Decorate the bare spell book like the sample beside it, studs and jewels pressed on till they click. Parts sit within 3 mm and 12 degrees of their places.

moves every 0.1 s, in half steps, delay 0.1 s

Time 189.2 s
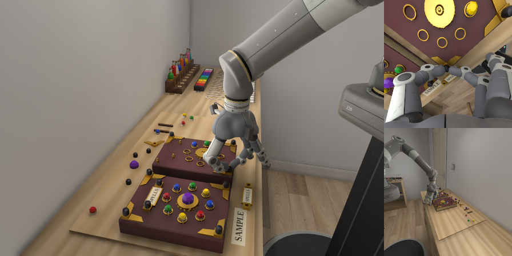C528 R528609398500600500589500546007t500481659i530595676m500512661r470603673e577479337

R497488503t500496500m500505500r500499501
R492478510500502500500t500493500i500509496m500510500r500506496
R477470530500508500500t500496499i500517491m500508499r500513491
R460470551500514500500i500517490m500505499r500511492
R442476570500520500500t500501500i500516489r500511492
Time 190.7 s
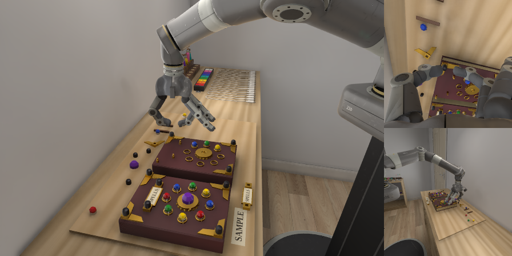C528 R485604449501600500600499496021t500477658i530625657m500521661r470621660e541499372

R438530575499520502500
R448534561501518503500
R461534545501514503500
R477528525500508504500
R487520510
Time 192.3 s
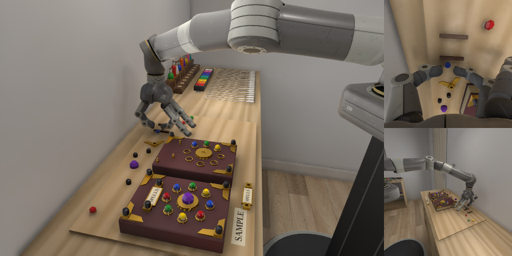C528 R471617467500600500598500479021t500477658i530625657m500521660r470621660e532518395

R499512502
R500506500
hold
hold
hold
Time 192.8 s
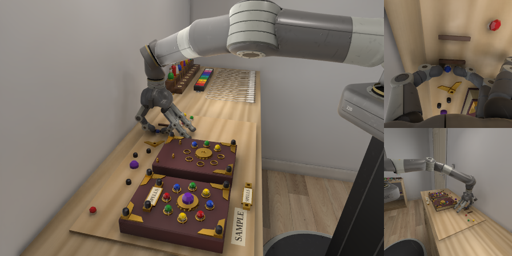C528 R471621467500600500598500479021t500477658i530625657m500521660r470621660e531520396

Rt500505500m500494500r500504496
hold
hold
Rt500504500m500494500r500504496
Rt500503500m500494500
Rt500501498m500495497r500504496
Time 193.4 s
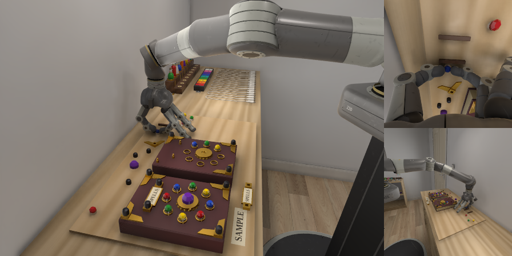C528 R471621467500600500598500479010t500481658i530625657m500515661r470620661e531520396

R501494498i500498502m500495496r500503498
R501480496t500503498i500497502m500493496r500502498
R510462491500494500500t500504498i500497503m500495498r500501499
R523446481500486500500t500505498i500498502m500494498r500499501
R535440465500476500500i500495504r500496503e516444448
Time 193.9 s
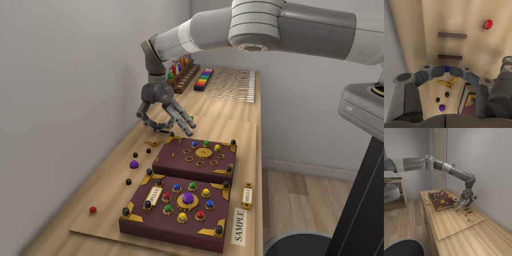C528 R472616466500600500598500480008t500481658i530622660m500513660r470621660e532516394

R550444451501466498500t500506498i500497503m500493497e526434435
R560456440501460498500t500506497m500492496r500498502e533428433
R566466436501458498500m500490495r500496503
R568474437501456498500t500507496i500502498m500489494
R569480435499454497500r500498501
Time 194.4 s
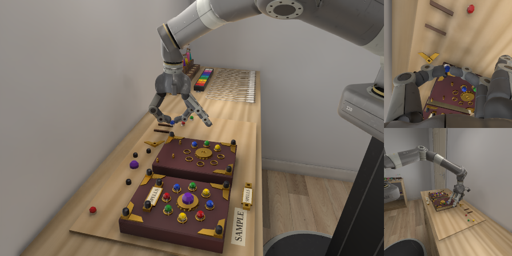C528 R486603453499600500599501512008t500482658i530617664m500513660r470618663e540498377

R570486433499454497500t500508496i500501499m500488494r500498501
R570492433499454497500m500487493r500497502
R567496434501456498500
R567500434501456498500t500509495i500503498m500485492r500497502
R569504435499456497500e552454467
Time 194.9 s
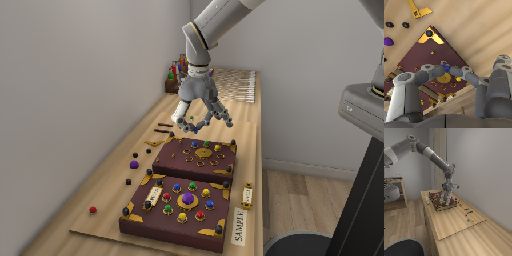C528 R507600433499600500582501557008t500482658i530614666m500513661r470612667e554480365

R565508438499458497500t500511494i500502498m500484491r500498502
R556512445501462498500
R545514456501470498500t500512493i500499501m500483489r500497502
R533514470499478497500i500495503m500482489r500500499
R520514482498488499500
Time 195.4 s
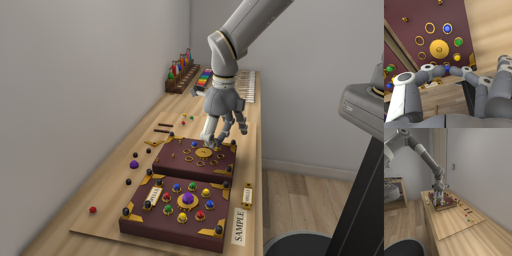C528 R521602419499600501559500581008t500482658i530616664m500513661r470610669e567469358

R510512491500494500500t500513492i500497502m500480488r500498501
R503508497i500495503m500480487r500496502
hold
Rt500514491m500478486r500497502
Rt500515491i500496502r500498501
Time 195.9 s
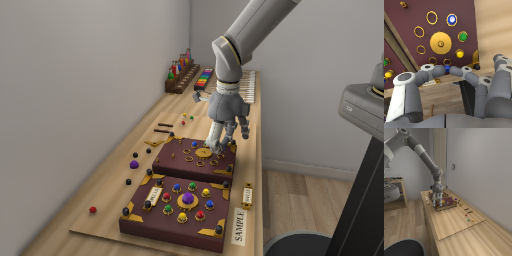C528 R524605416500600500554500584008t500482658i530607670m500513661r470605670e567468358

Ri500496502m500477485r500498502
hold
R500502500t500516490i500497502m500476484r500498501
R497506501498500499500
R497512501t500517489i500498501m500474483r500498501
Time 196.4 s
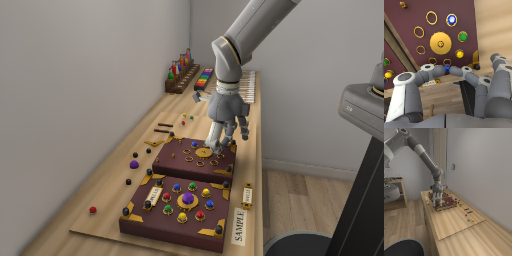C528 R524605416500600500554500584008t500482659i530603672m500513661r470603672e567468358

R499514502i500498501m500474482r500498501
R502516501
R502518501t500518488i500498501m500473481r500497501
R500520500
R500520500t500519487i500497501m500472480r500498501
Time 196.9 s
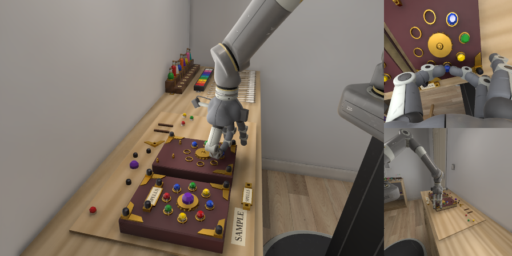C528 R524609417500600499554501584008t500482659i530600674m500513661r470600674e564471359

R501520498
R501520498i500497501m500471480r500498501
R503520499i500498501m500469479r500497501
hold
R501512498
R501500498t500520488i500498501r500499501
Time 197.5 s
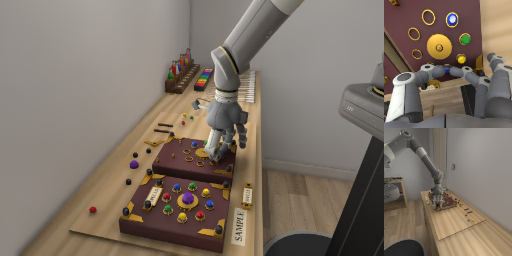C528 R524611417499600499554501584008t500482658i530597675m500513659r470596675e563472359

R501494498501500498500
R501494498
hold
hold
R500500500t500520486m500469477r500499500
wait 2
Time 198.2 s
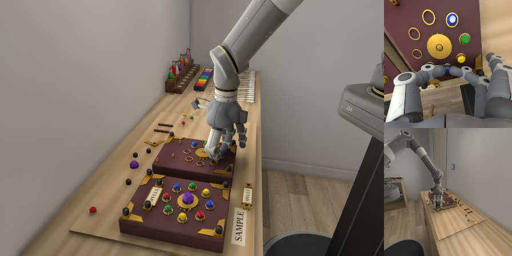C528 R524610417500600500554500584007t500482659i530595676m500513661r470595676e563472359

hold
Rt500513492m500480487
R501498498t500502499m500496498
Rt500499500m500501500
R501498498t500497500m500503500
Rt500496500m500504500
Rt500493500i500505497m500507500r500506498
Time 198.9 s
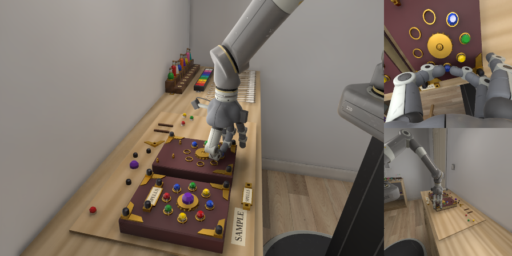C528 R524610417500600500554500584010t500481659i530595676m500514661r470594676e564472359

Rt500495499i500517491m500507499r500515492
Rt500497499i500520488m500505499r500517491
Rt500500499i500517490m500502499r500516490
Ri500513491r500515490
Ri500510493r500513490
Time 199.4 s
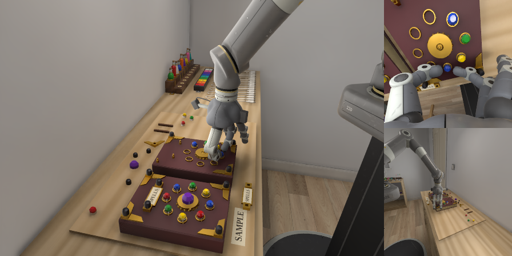C528 R524610417500600500554500584022t500476658i530615664m500521660r470613666e564472359

R500498500i500507494
R500494500r500505496
R499484504i500502498
R496472511500504500500
R488462530500514500500i500501499
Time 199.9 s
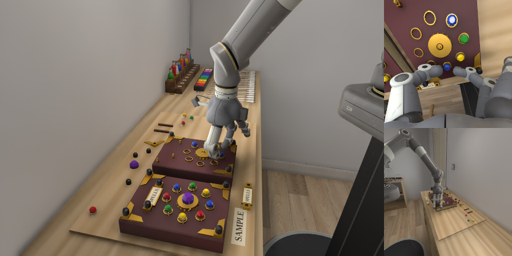C528 R524607417500600500554500584021t500477658i530624658m500521660r470625657e564471359

R479462548500522500500
R468470569500530500500
R464482585500536500500
R463494589500538500500
R462502590500538500500
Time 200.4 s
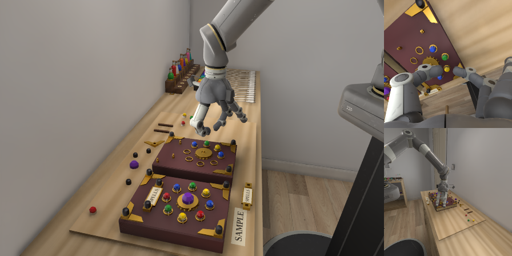C528 R516600434500600500575500567021t500477658i530624657m500521660r470625657e560472365

R461508588500538500500
R461512588500538500500
R461516588502538501500
R463520589501538503500
R464524587501536503500e459560561
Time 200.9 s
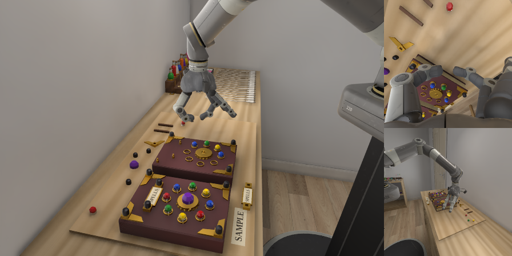C528 R505603459501600499594499535021t500477658i530624657m500521660r470625657e545485379

R464526585501536503500e463564561
R465528579501534503500e469560563
R468530569501530503500e475556557
R475530557502526501500
R481526542502518501500
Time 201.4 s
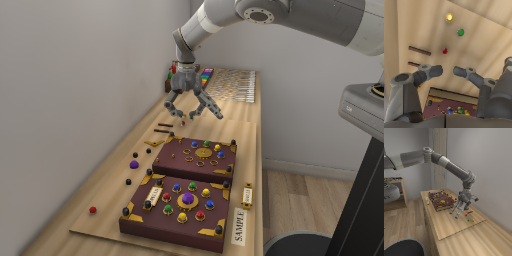C528 R497610479500600499600500506021t500477658i530624657m500521660r470625657e535502397

R488518525501510503500
R496514511
R499506504501502503500
R500502500
R500500500
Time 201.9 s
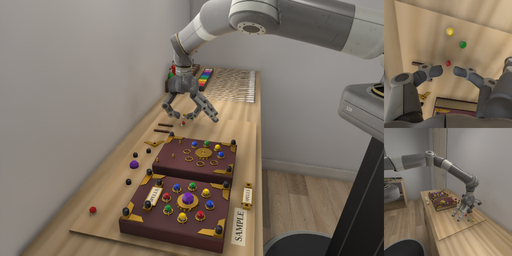C528 R494615485500600499600500496021t500477658i530624657m500521660r470625657e533509403

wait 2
R500506500501500498500
R500514500
R500522500
R500526500
R500520500
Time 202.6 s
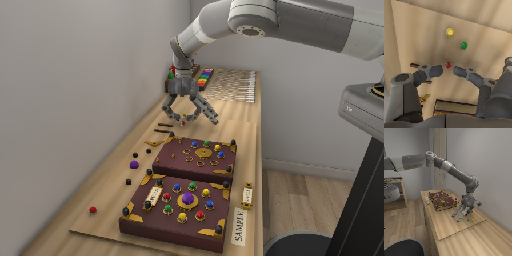C528 R494618485500600500600500496021t500477658i530624657m500521660r470625657e533511403

R500514500
hold
hold
hold
Rt500505500m500495500
hold
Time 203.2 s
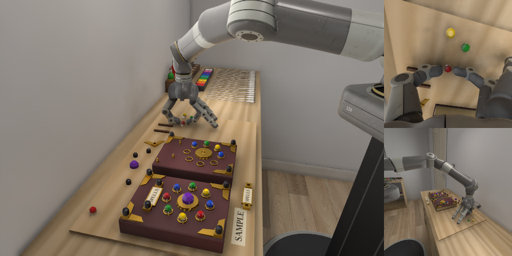C528 R494621485500600500600500496021t500477658i530624657m500521660r470625657e532513403

Rm500495500
Rt500504500m500495500
Rm500495500
Rt500498500m500499500
Rt500501498i500498502m500495497r500498501
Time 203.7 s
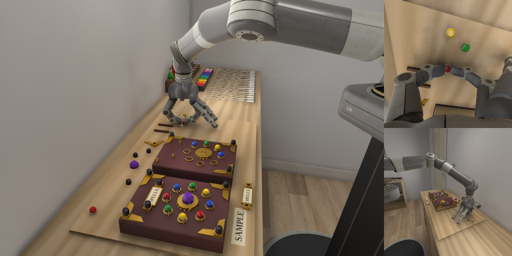C528 R494621485500600500600500496011t500482658i530624657m500516660r470625657e532512403

Rt500503498i500496504m500494497r500497502
R501494498i500495504r500496504
R502480494i500495504m500497499r500496504
R505462481500498500500t500504499i500497502m500496499r500496504
R514446460500496500500i500497502m500495498r500497502
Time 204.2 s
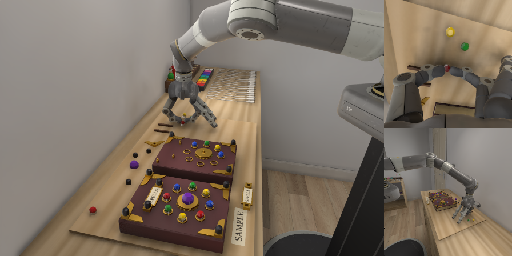C528 R494619485500600500600500496008t500482657i530619661m500513660r470621660e533511403

R521438435500496500500t500505498i500497502m500493497r500499500
R529442410501494498500i500497502m500492496
R533450395501494498500t500506497i500497502m500491496e533448399
R534460387501494498500m500490495r500504497
R535468385499492497500t500507497i500498502
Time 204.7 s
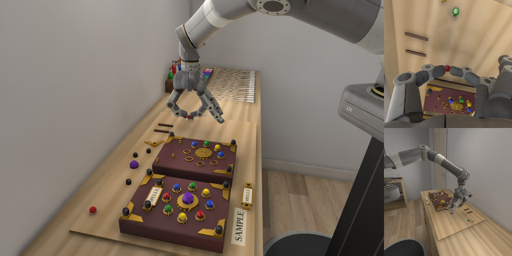C528 R500604465500600501600500500008t500482658i530615664m500513660r470614666e539496383

R537474384498492499500t500508496i500498502m500489494
R538482382498492499500i500498502m500488494r500502498
R539488380499492497500t500509495i500497502m500487493
R537496384499492497500
R536504387499492497500i500498501m500485492r500502499
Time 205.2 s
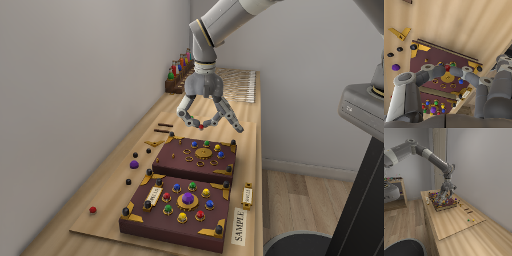C528 R510598433499600501600501508008t500483658i530613667m500513660r470615665e556484357

R530514402499494497500t500510494i500498501m500485491e554502433
R524524423500494500500
R516528448t500511493i500498501m500483490r500501499
R508524473i500498501r500499501
R502518490t500512493i500498501m500482489r500497502
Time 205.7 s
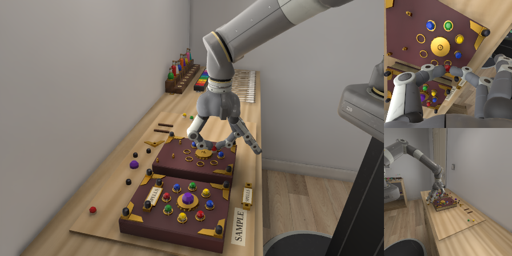C528 R518602409499600501599501513007t500483658i530609668m500513661r470616665e570484340

R500510496
R500504500t500513492i500498501m500481488r500499501
Ri500498502m500480488r500497502
hold
Rt500514491i500498502m500479486r500499501
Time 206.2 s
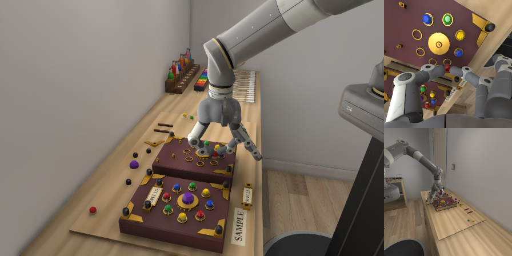C528 R518605408500600501599500513007t500483658i530607670m500513660r470613666e569485339

Ri500497501m500478486r500498501
R500502500
R499506502499500497500t500515490i500498501m500477485r500499500
R499510502t500516490i500499501m500476485r500497502
R499514502i500498501m500475484r500495503
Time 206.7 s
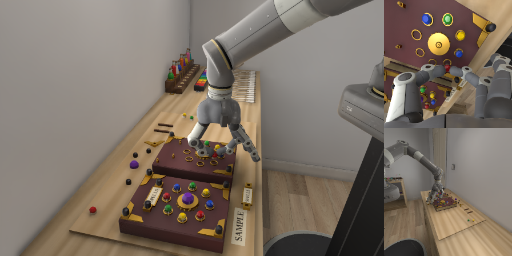C528 R518605408500600500599500513007t500483658i530603672m500513661r470609669e569486340

R500516500
R500518500t500517488i500498501m500474482
R500520500t500518488i500498501r500497502
R502520501m500473481r500496502
R501520498
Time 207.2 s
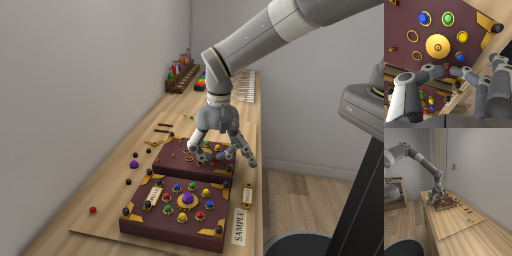C528 R518610408501600500599499513007t500483658i530600673m500513661r470604672e566488340

R501524498t500519487i500498501m500472480
R501522498t500519488i500497501m500471480r500497501
hold
R501512498t500519488i500497501m500469480r500496502
R501500498
R501494498
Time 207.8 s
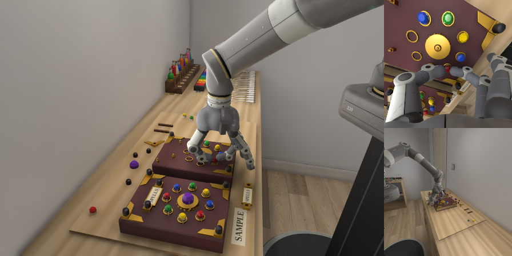C528 R518611408500600500599500513008t500483658i530597675m500514659r470598675e566489340

R501494498t500520487i500499501m500469479r500498501
hold
hold
hold
R500500500
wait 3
Rt500513492m500480487
R500498500t500502499m500496499
Rt500499500m500501500
Rt500497500m500503500
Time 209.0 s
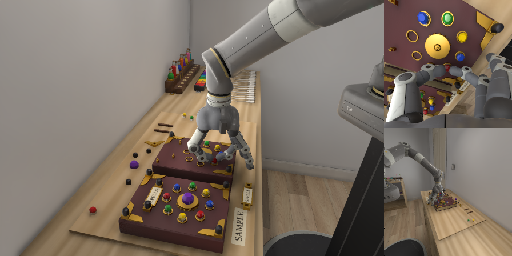C528 R518610408501600500599499513007t500483659i530595676m500513661r470595676e566488340

Rt500496500m500504500
R500500500t500494500i500505497m500507500r500505497
Rt500495499i500516492m500506499r500517491
Rt500497499i500517491m500504499r500522486
Rt500499499i500520487r500518488
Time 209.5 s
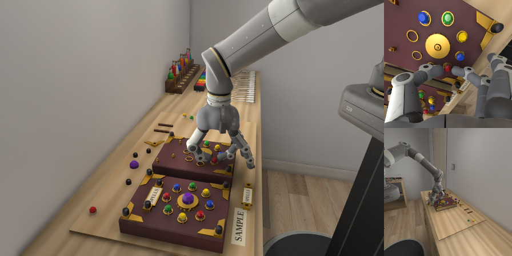C528 R518610408501600500599499513018t500478659i530601673m500519661r470601673e566488340

Ri500514490r500512490
Ri500511491r500509493
R500498500t500501500i500506494
R500494500500498500500i500504497r500504497
R503486499
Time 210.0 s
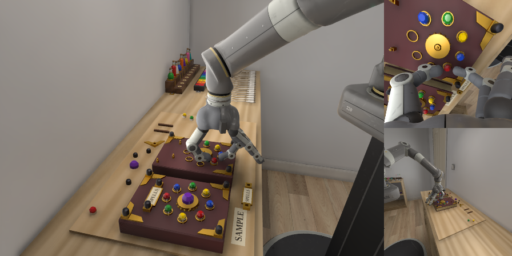C528 R518610408501600500599499513021t500477658i530622659m500521660r470623658e566488340

R506476496500492500500
R514468491500478500500
R525470486500464500500
R535482482500450500500
R539494479500442500500
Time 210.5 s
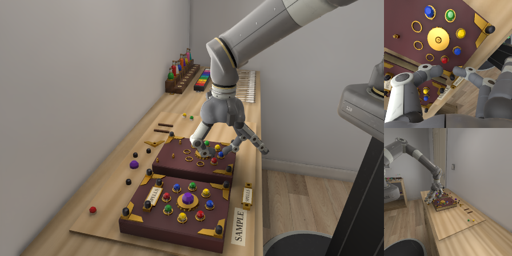C528 R522603406500600500596500529020t500477658i530625657m500521660r470624657e572480340

R541504478500438500500
R542510476500440500500
R542518476501440498500
R541522478501442498500
R539526479500446500500
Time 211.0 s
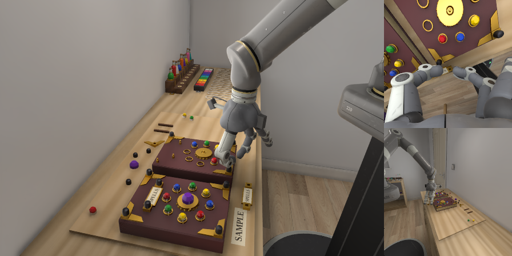C528 R533605400500600501564500577020t500477658i530625657m500521660r470624657e580469344

R533528483500452500500
R527528485500462500500
R520526488498472499500e492504503
R511522494498484499500e489510500
R505516498500494500500e489508500
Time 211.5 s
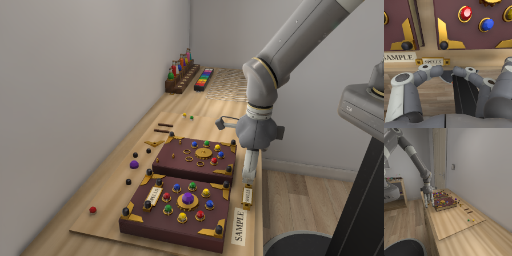C528 R541612395500600500526500596020t500477658i530625657m500521660r470624657e580466347

R500508500500498500500
hold
hold
R500506500
R498514499
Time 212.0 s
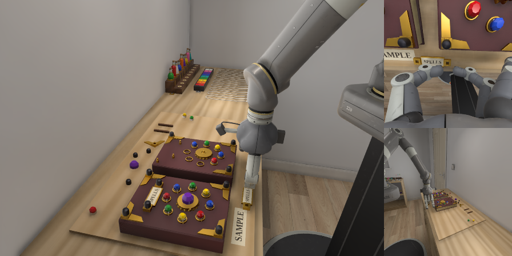C528 R542615395500600500523500597020t500477658i530625657m500521660r470624657e579467347

R498522499
R498526499
R500522500
R500514500
hold
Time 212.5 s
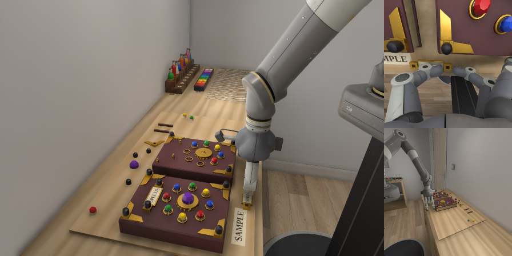C528 R542620395500600500523500597020t500477658i530625657m500521660r470624657e574471346

hold
R500500500
hold
Rt500504500m500495500
Rt500505500
Rm500495500
Rt500504500m500494500
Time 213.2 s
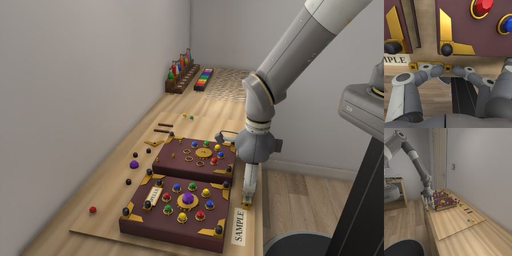C528 R541621395500600500524500597015t500480658i530625657m500518661r470624657e574472346

Rt500503500m500494500
Rt500500499m500496498
Rt500505496i500496504m500489493r500495504
Rt500510493i500493506m500483489r500493506
R500498500t500512493i500493506m500481488r500493506
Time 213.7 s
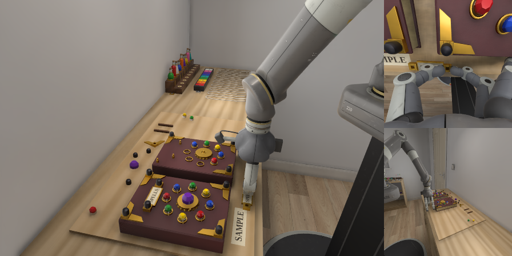C528 R541621395500600500524500597010t500481659i530625657m500515661r470624657e574472346

R500486500t500513493i500492506m500480488r500492506
R500470500t500514492i500492506r500492506
R500444500i500492506r500492506
R497420503i500492505r500492505
R490400509i500492505r500492505e568446512
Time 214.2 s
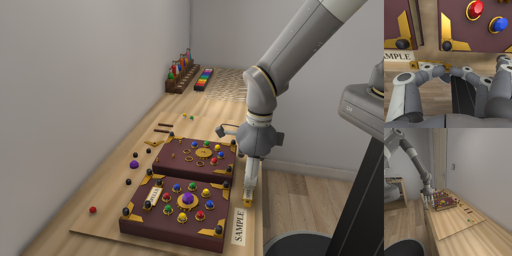C528 R541614395500600500524500597010t500481659i530612667m500514660r470612667e579467347

R477394519i500493504r500493504
R450414538501498498500i500493504r500493504
R425444561
R408478575i500495503r500495502
R405504577
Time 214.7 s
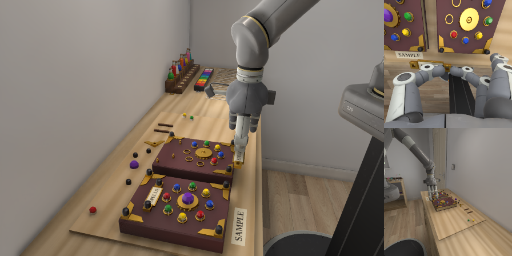C528 R531591403500600500523500597010t500481659i530602673m500514660r470601674e587457353

R405518577i500497501r500497501
R406528575i500499500r500496502
R411534572501498503500
R418536567t500514491i500497501
R432534553
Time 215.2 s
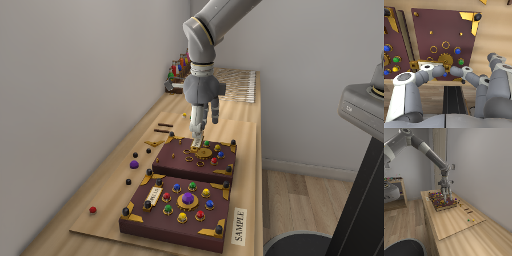C528 R505596424501600500522499598010t500481659i530598675m500514660r470595676e561471365

R447532541
R466526525
R482520512
R492510503
R498504499
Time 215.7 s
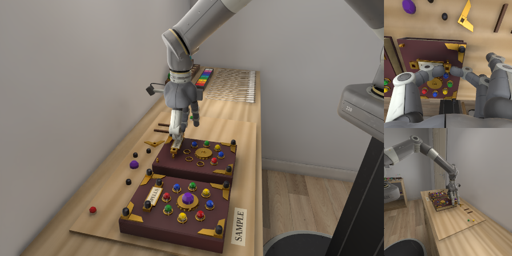C528 R493604433501600500522499598010t500481659i530595676m500514660r470594677e549481373

R500502500
Re500506496
R500502500
hold
hold
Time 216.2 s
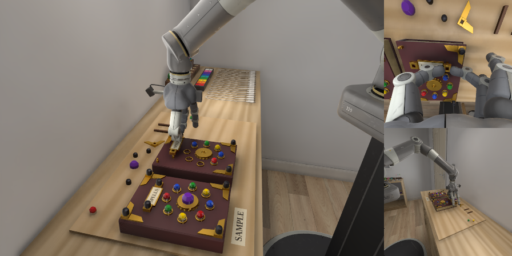C528 R493605434500600501522499598010t500481659i530595676m500514660r470594677e549482372

R502504501
R499508502498500499500
R499514502
R500518500t500514490m500481489
R500518500
